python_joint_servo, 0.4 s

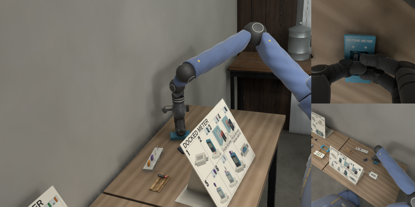R joints 136 24 -127 100 -68 38 -135, 762 -135 19, 0 0 -100, 43 -90 0, 0, tips 0 -5 153, 15 3 155, -15 3 155. Torso joints 356. Base. Camera 168 1326 894, 40 -82 -40, -91 -40 -10
arm.servo_j([2.373, 0.420, -2.221, 1.750, -1.184, 0.658, -2.364])
arm.gripper.move(0.000)
arm.move_thumb(0.000, -0.005, 0.153)
arm.move_index(0.015, 0.003, 0.155)
arm.move_middle(-0.015, 0.003, 0.155)
torso.move(0.356)
base.move(0.000, 0.000, 0.000)

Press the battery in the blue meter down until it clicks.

arm.servo_j([2.379, 0.414, -2.220, 1.743, -1.196, 0.673, -2.373])
arm.move_thumb(0.000, -0.007, 0.154)
arm.move_index(0.015, 0.006, 0.157)
arm.move_middle(-0.015, 0.006, 0.157)
torso.move(0.354)
